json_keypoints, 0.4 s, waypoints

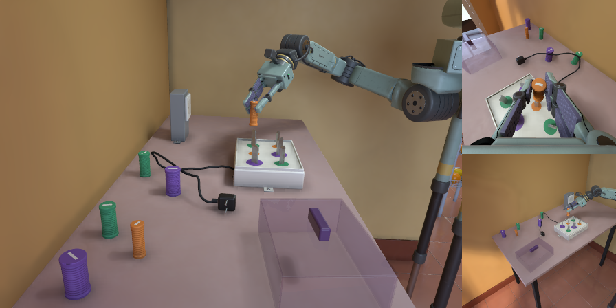R 691 231 189, 27 75 -60, 94 -34 1, 23. Base. Camera 460 1133 395, 29 -89 -35, -95 -32 3
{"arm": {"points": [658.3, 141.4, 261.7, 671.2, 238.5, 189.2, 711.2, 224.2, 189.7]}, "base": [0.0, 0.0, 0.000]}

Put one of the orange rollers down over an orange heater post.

{"arm": {"points": [657.3, 141.1, 244.3, 669.6, 237.5, 171.5, 704.6, 226.0, 171.6]}}
